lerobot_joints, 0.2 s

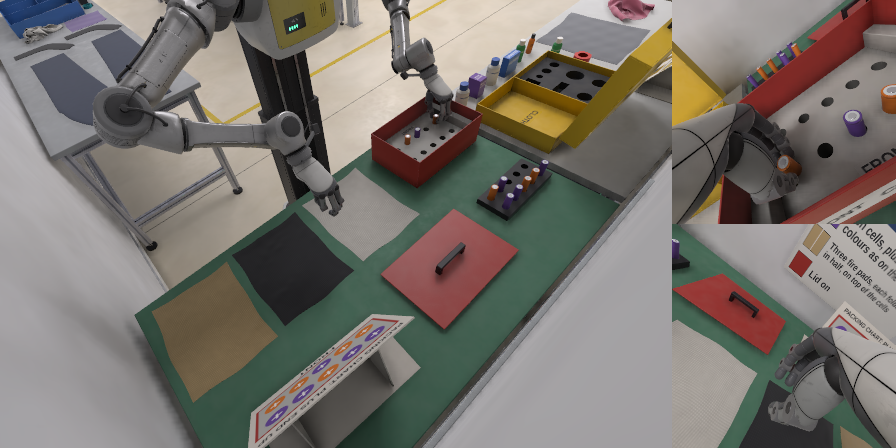R joints 46 73 -92 132 6 -62 100, 491 -271 1003, 0 0 -100, 100 1 0, 30, tips 15 27 134, 26 73 135, 6 74 135, -11 43 71. L joints -21 52 -34 125 -7 -50 60, 369 341 890, 2 -1 -100, -100 -1 -2, 18, tips 16 -33 133, 26 -68 135, 7 -66 135, -11 -46 60. Torso joints 919. Base. Camera 1033 -598 1727, -52 33 -79, 65 76 -11
{"right_j1.pos": 45.8, "right_j2.pos": 73.2, "right_j3.pos": -92.0, "right_j4.pos": 132.0, "right_j5.pos": 5.7, "right_j6.pos": -62.2, "right_j7.pos": 99.9, "right_grip.pos": 29, "right_thumb_x.pos": 14.7, "right_thumb_y.pos": 27.4, "right_thumb_z.pos": 134.3, "right_index_x.pos": 25.8, "right_index_y.pos": 73.4, "right_index_z.pos": 134.9, "right_middle_x.pos": 6.3, "right_middle_y.pos": 73.6, "right_middle_z.pos": 135.0, "right_ring_x.pos": -11.0, "right_ring_y.pos": 43.3, "right_ring_z.pos": 71.3, "left_j1.pos": -20.7, "left_j2.pos": 52.0, "left_j3.pos": -34.2, "left_j4.pos": 124.5, "left_j5.pos": -6.6, "left_j6.pos": -49.9, "left_j7.pos": 59.8, "left_grip.pos": 17, "left_thumb_x.pos": 15.8, "left_thumb_y.pos": -33.5, "left_thumb_z.pos": 133.5, "left_index_x.pos": 25.7, "left_index_y.pos": -68.2, "left_index_z.pos": 135.5, "left_middle_x.pos": 6.6, "left_middle_y.pos": -66.3, "left_middle_z.pos": 135.2, "left_ring_x.pos": -10.9, "left_ring_y.pos": -46.3, "left_ring_z.pos": 59.7, "t1.pos": 919.3, "forward.pos": 0.0, "left.pos": 0.0, "turn_left.pos": 0.0}

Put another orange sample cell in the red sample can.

{"right_j1.pos": 45.8, "right_j2.pos": 73.2, "right_j3.pos": -92.0, "right_j4.pos": 132.0, "right_j5.pos": 5.7, "right_j6.pos": -62.3, "right_j7.pos": 99.9, "right_grip.pos": 29, "right_thumb_x.pos": 14.2, "right_thumb_y.pos": 26.9, "right_thumb_z.pos": 134.3, "right_index_x.pos": 25.8, "right_index_y.pos": 73.4, "right_index_z.pos": 134.9, "right_middle_x.pos": 6.3, "right_middle_y.pos": 73.7, "right_middle_z.pos": 135.1, "right_ring_x.pos": -11.0, "right_ring_y.pos": 43.3, "right_ring_z.pos": 71.4, "left_j1.pos": -20.7, "left_j2.pos": 52.0, "left_j3.pos": -34.2, "left_j4.pos": 124.5, "left_j5.pos": -6.6, "left_j6.pos": -49.9, "left_j7.pos": 59.8, "left_grip.pos": 26, "left_thumb_x.pos": 14.8, "left_thumb_y.pos": -28.9, "left_thumb_z.pos": 133.7, "left_index_x.pos": 25.7, "left_index_y.pos": -72.5, "left_index_z.pos": 135.5, "left_middle_x.pos": 6.6, "left_middle_y.pos": -72.6, "left_middle_z.pos": 135.3, "left_ring_x.pos": -10.9, "left_ring_y.pos": -45.3, "left_ring_z.pos": 65.7, "t1.pos": 919.4, "forward.pos": 0.0, "left.pos": 0.0, "turn_left.pos": 0.0}
